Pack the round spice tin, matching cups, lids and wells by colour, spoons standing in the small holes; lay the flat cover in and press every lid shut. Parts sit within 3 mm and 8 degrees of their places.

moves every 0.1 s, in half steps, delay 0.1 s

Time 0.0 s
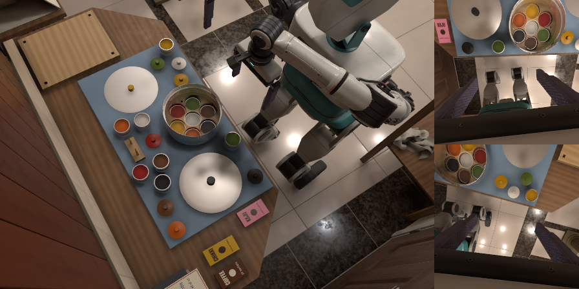C569 R498742455500600500438500579128e535697517 L541743385500600500438500579128e604689345

hold
R500494500 L500494500
R500480500e500482500 L500480500e500482500
R500464500e500464500 L500464500e500464500
R500454500e502454499 L500454500e500456500
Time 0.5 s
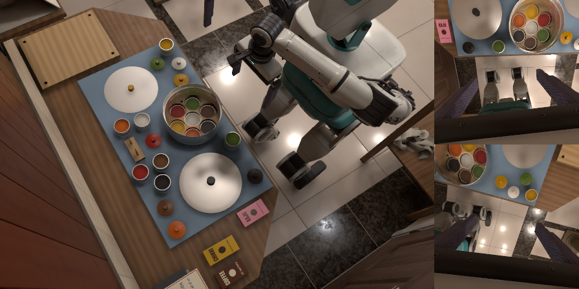C569 R498738455500600500438500579128e535693516 L541739385500600500438500579128e604685345

R500450500e502454499 L500450500e500456503
R500454500e500456500 L500454500e500456503
R500464500e498460501 L500464500e500458497
R500480500e498472504 L500480500e500468494
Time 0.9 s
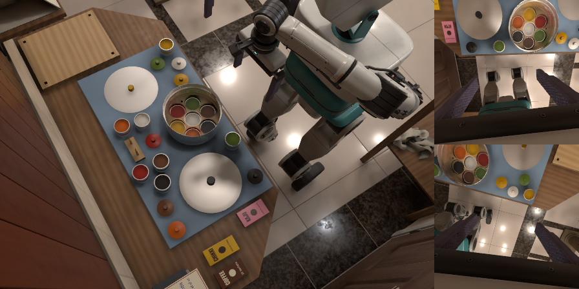C569 R498728455500600500438500579128e535684516 L541729385500600500438500579128e604676346

hold
hold
hold
hold
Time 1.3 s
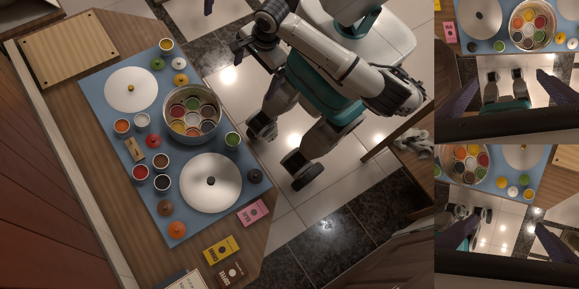C569 R498727455500600500438500579128e535682517 L541728385500600500438500579128e604674345

hold
B504500499
B516500495
B533500490
B546499486
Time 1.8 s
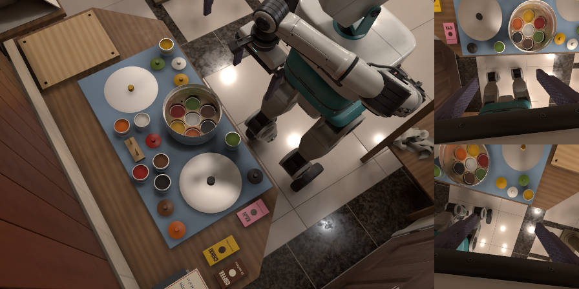C569 R496727454499600500439500579128e531682514 L538728383499600500439500579128e597674341

B550499485
B546499486
B535500490
B519500494
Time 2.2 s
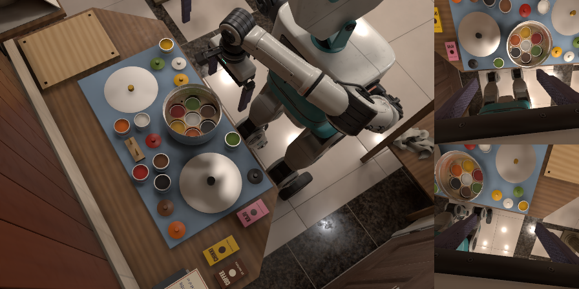C569 R479728447500600500443500582128e518682506 L519728374500600500442500582128e578674331

hold
hold
hold
hold
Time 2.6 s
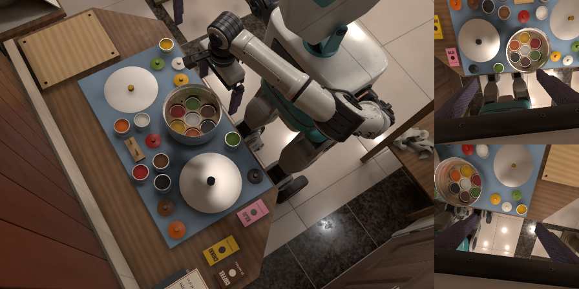C569 R478727446500600500443500582128e518682505 L517728374500600500443500582128e577674330

hold
hold
hold
hold
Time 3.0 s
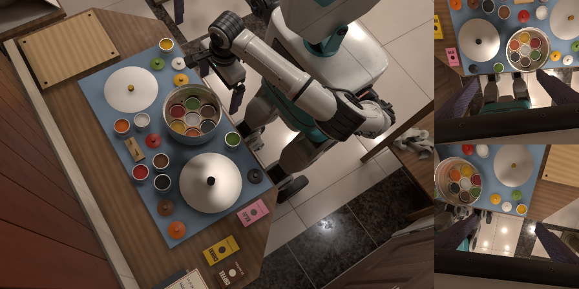C569 R478727446500600500443500582128e518682505 L517728373500600500443500582128e577674330

R498502504500502500500
R497502508497506500500
R496504514496508501500
R495506518494510500500e509514519
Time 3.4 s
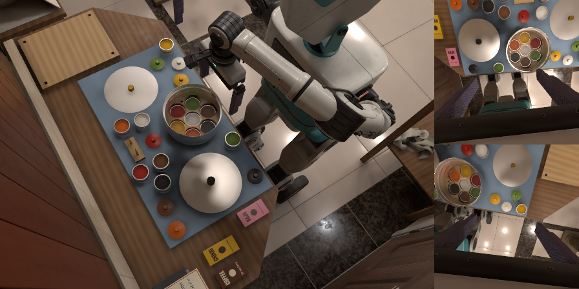C569 R477728447500600499445501584128e518684507 L517728373500600500443500582128e577674330

R493508522493514498500e511516522
R493510525492516499500e511522525
R493516528490518498500e509530529
R493520528489520496500e508536530
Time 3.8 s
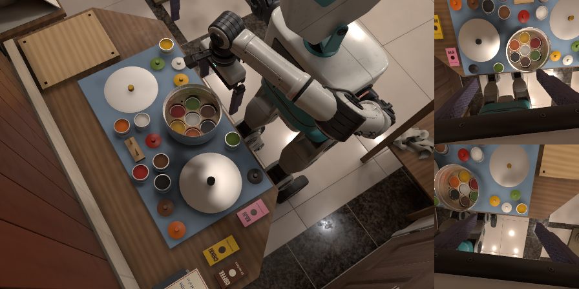C569 R476730452500600493455506589128e520689513 L516728373500600500443500582128e577674330

R491524526489522496500e505542530
R491528524488520495500e504546529
R493534517486520493500e501550526
R494538511488520492500
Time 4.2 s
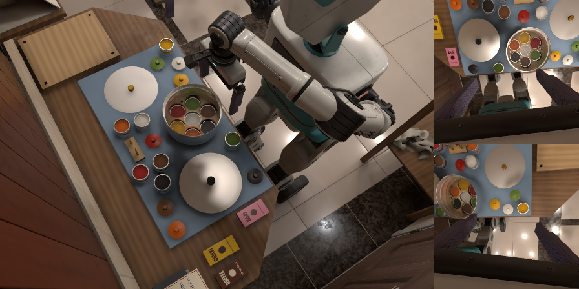C569 R474735458502598483469517594128e521700519 L517728373500600500443500582128e577674330

R494542502486518491500
R495542491486514491500e485562513
R494542481488512489500e480562507
R495542470488510489500e472562498
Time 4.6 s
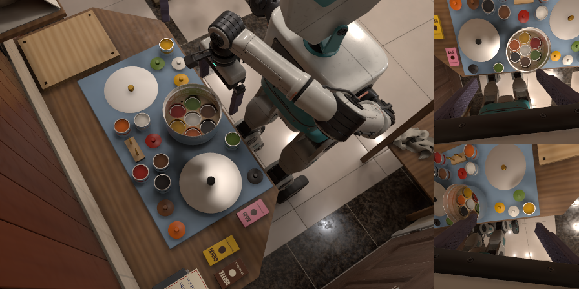C569 R473744457506596472483529594128e518713522 L517728373500600500443500582128e577674330

R497542460491508489500e466562492
R499540450492504491500e460556485
R499540442495498491500e458546476
R501540438498492494500e454538469
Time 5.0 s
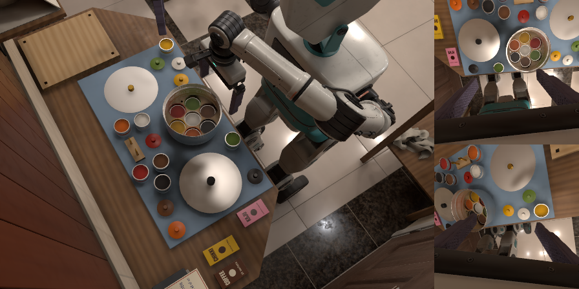C569 R472754448511593464490537592128e510725519 L516728373500600500443500582128e577674330

R506538434500490494500e454530463 Le500500500
R506534431503488497500e452522460
R506528431506486500500e452508454 Le499500498
R508528437508484503500e456500456
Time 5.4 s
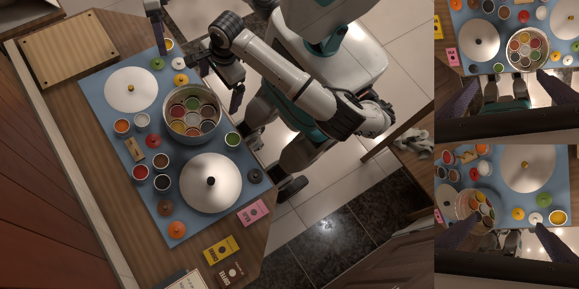C569 R473761433517593467483536592128e500730510 L517728373500600500443500582128e577674330

R509524444510484505500e462492456 Le499502498
R510524451511484506500e466484458 Le499504498
R506520458512486508500e473480460
R504516465512486511500e474476459
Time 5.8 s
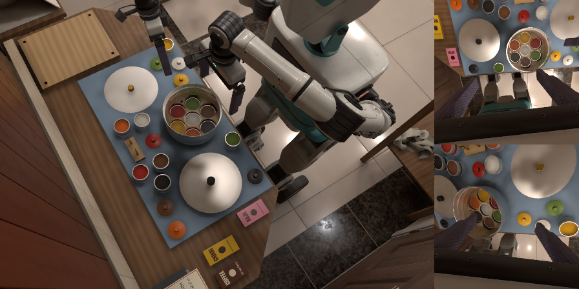C569 R475767421517596477471527592128e492727500 L516728373500600500443500582128e576674330

R502514472513488512500e480472465
R499510477513490512500e482468465
R498508483513490512500e486468469
R497506487512492511500e489474472
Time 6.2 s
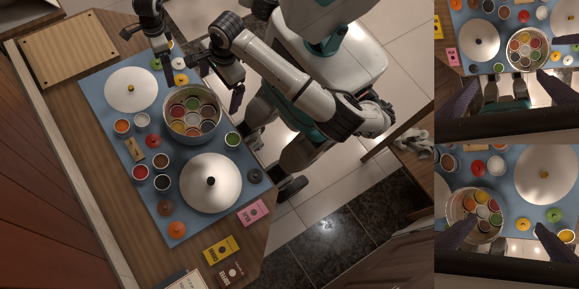C569 R475769415510599488461515591128e488720492 L517728373500600500443500582128e576674330

R495504491511494509500e493476480
R495504494509496511500e495476483
R495502497508496509500e497478484
R493500498507496508500
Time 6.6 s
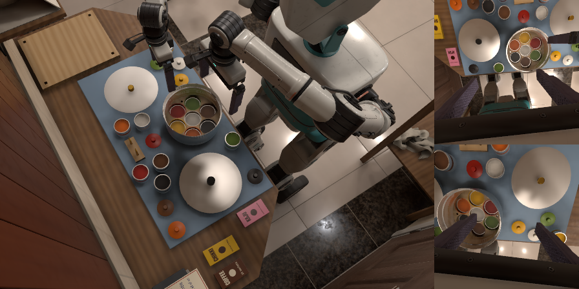C569 R474771414503600497456504590128e486715488 L516728373500600500443500582128e576674330

R494500500504498505500
Re500490494
R500500500501500502500
hold
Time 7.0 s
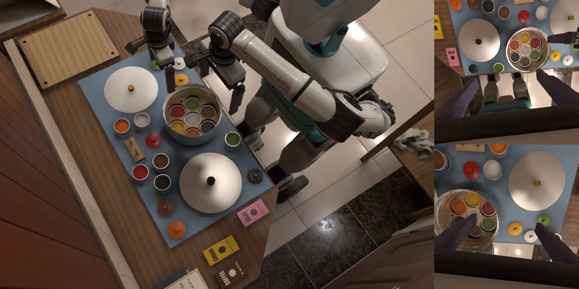C569 R473771413500600500455500589128e486714487 L516728373500600500443500582128e576674330

hold
hold
R509524516500498500460
R518550529500494500460
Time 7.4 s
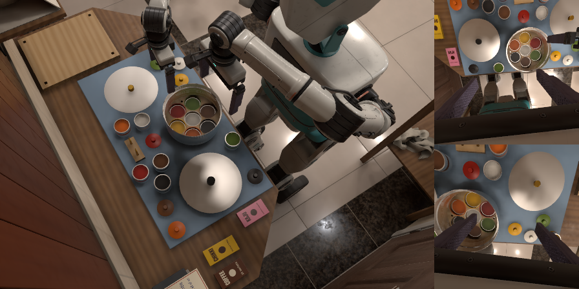C569 R473771414500600500455500589128e486715488 L516728373500600500443500582128e576674330

R526566539499492498460
R527568540499492498500
R527570543500492500460
R527572543502492499460
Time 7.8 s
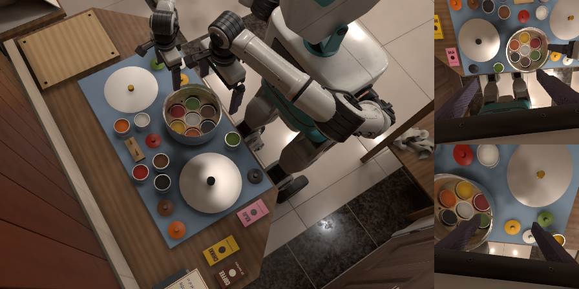C569 R478785422500600499450500587090e491722498 L516728373500600500443500582128e576674330

R529572542502492499460
R529568542500492500475
R523556535500492500500
R517542525500494500500
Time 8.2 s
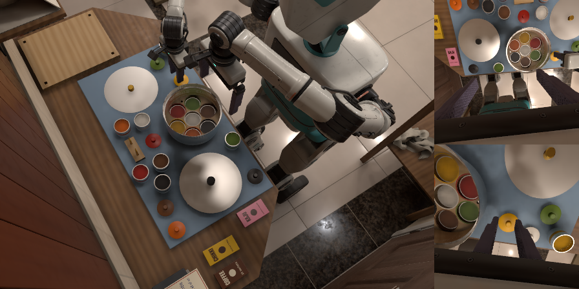C569 R484800431500600500445500583036e496727506 L516728373500600500443500582128e576674330

R509522513
hold
R500500500
hold
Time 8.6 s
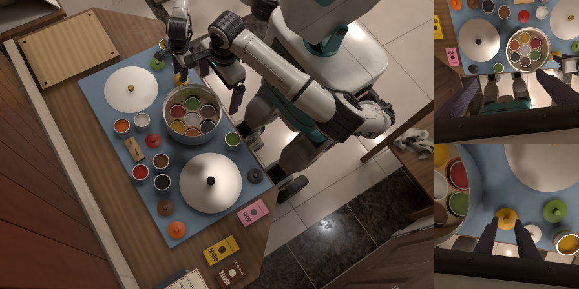C569 R486805434500600500443500582036e497728507 L517728373500600500443500582128e576674330

R500504500
R500524500
R502542499e493500492 Le498500501
R502532499
hold
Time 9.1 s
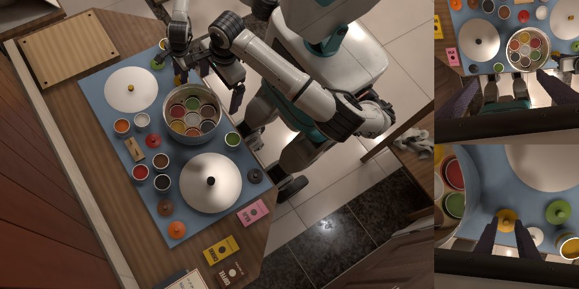C569 R486810434500600500443500582036e496728506 L516728373500600500443500582128e576674330

R499504498500500500464
hold
hold
hold
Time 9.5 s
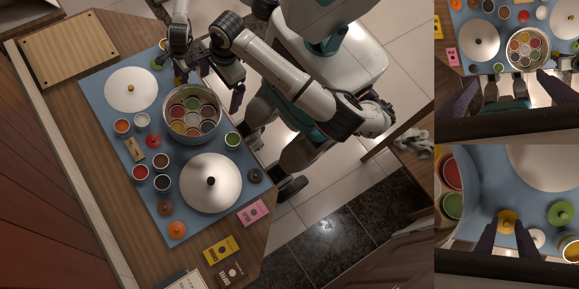C569 R486810433500600500443500582033e496728506 L517728373500600500443500582128e576674330

hold
hold
R498498504
R493476514500504500500
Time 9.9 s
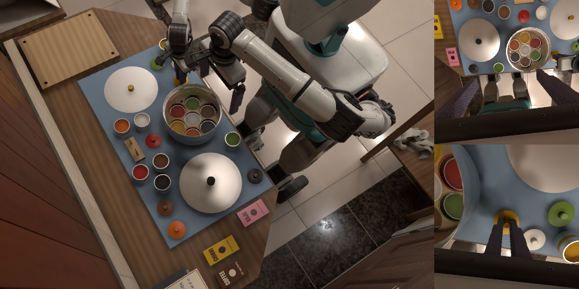C569 R486810434500600500443500582014e496728506 L517728373500600500443500582128e576674330

R487450528500508500500
R477442547500510500500
R470448563500510500500
R465460576502510499500
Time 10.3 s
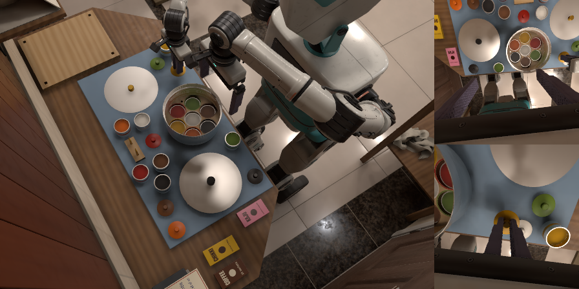C569 R482799443500600500449501586014e505728515 L517728373500600500443500582128e576674330

R464468580502510499500
R462476581500510500500
R462482581501510502500
R467490569503508500500
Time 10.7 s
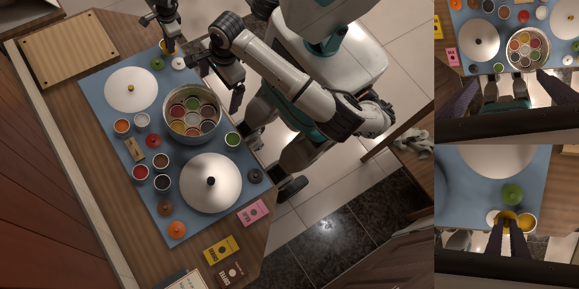C569 R474794461501600499455501589014e516731523 L517728373500600500443500582128e576674330

R478496551503506500500e522514510
R488498526501504502500e511510506
hold
R500500500
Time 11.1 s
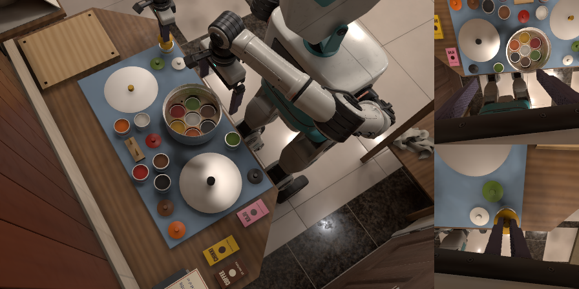C569 R471793468500600500458500591014e519733525 L517728373500600500443500582128e576675330

hold
R500504500
R500522500
R503538500
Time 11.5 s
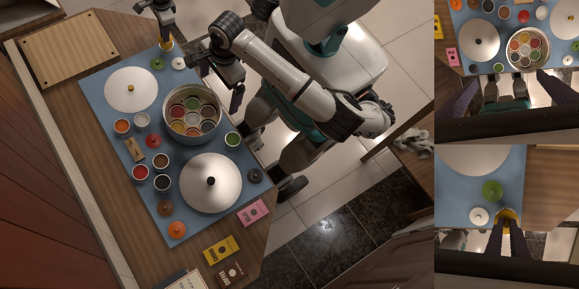C569 R471795468500600500458500591014e519733525 L517728373500600500443500582128e576675330

R503538500
R500530500
R500526500
R500524500
